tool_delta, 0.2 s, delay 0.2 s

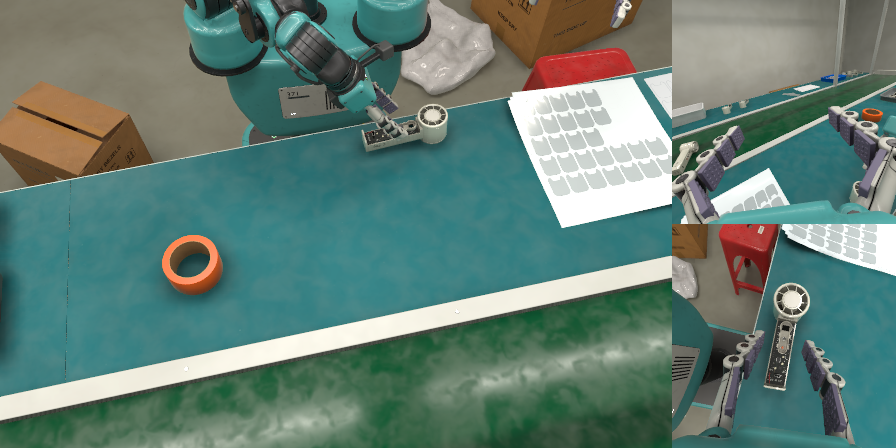R 73 896 762, 55 83 11, 21 0 -98, 58. L 343 648 756, -33 7 -94, -94 -11 32, 116. Camera 1714, -4 86 51, 100 4 0

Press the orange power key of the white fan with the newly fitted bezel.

R500500498500479500445 L500500500500500500500
